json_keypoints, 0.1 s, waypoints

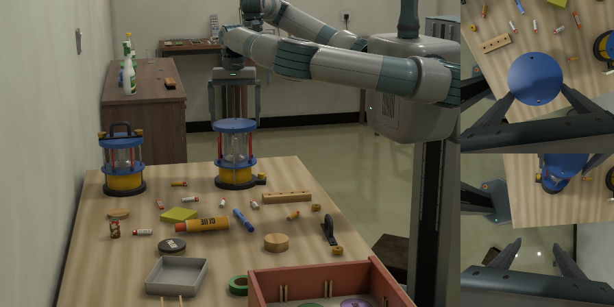R 424 -339 267, 0 0 -100, 93 -37 0, 85. L 552 -140 187, 0 0 -100, 93 -36 0, 124. Base. Camera 1108 1728 688, -26 -92 -30, -96 28 -3
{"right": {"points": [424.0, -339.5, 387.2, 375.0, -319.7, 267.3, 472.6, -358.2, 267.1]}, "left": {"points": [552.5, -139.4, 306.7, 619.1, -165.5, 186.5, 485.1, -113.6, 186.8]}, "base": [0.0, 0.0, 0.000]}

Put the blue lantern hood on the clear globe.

{"right": {"points": [423.9, -339.3, 387.2, 375.0, -319.8, 267.3, 472.6, -358.3, 267.1]}, "left": {"points": [553.1, -139.5, 294.5, 615.1, -163.9, 174.3, 490.5, -115.4, 174.6]}, "base": [0.1, 0.3, 0.000]}
